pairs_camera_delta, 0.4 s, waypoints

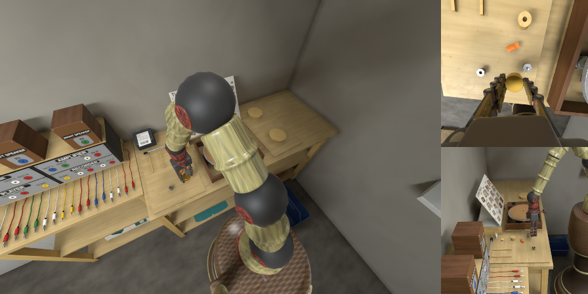R -191 160 894, -1 60 80, 81 -46 35, 42. Base. Camera 899, 0 -60 -80

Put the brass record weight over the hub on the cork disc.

position x=+102 y=-103 z=+10 rotation rx=-0.1 ry=+0.3 rz=-0.1 grip=-8 | base forward=+0 left=+0 turn_left=+0.0
